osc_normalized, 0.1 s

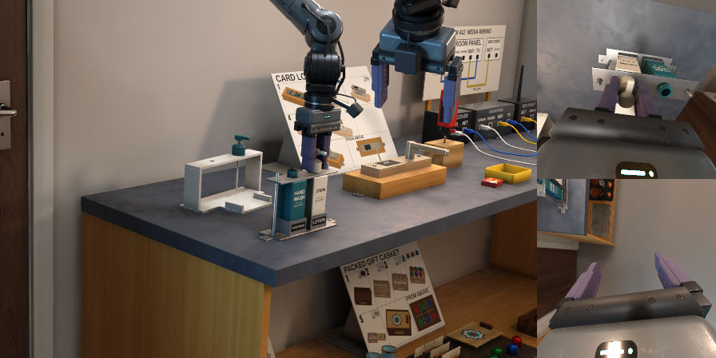R 477 -202 378, 14 41 -90, 88 -47 -8, 94. L 398 387 143, -1 1 -100, -74 -68 0, 31. Camera 204 -1480 580, 5 97 -25, 100 -4 6

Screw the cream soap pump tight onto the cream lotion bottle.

[0.000, 0.000, 0.000, 0.000, 0.000, 0.000, -1.00, -0.002, 0.001, 0.000, 0.001, 0.003, -0.018, 1.00]
